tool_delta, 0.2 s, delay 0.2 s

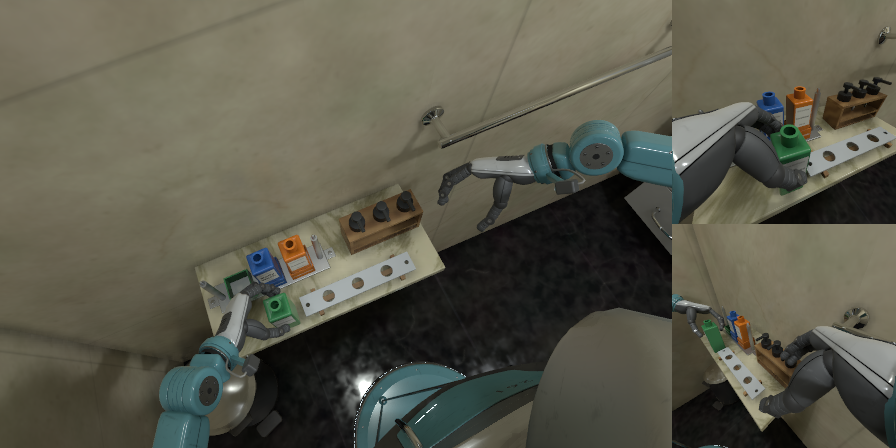R 182 673 311, -42 77 -48, -75 0 66, 67, tips 15 6 124, 21 88 125, 4 88 125. L -169 766 155, 60 77 22, 35 0 -94, 58, tips 15 -10 125, 21 -83 126, 4 -83 126. Base. Camera 859, -7 92 40, 100 7 0

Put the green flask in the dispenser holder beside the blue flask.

R500500500500500500499t500500500i500500500 L500500500500500500486t500494500i500508500m500510499 B500500500
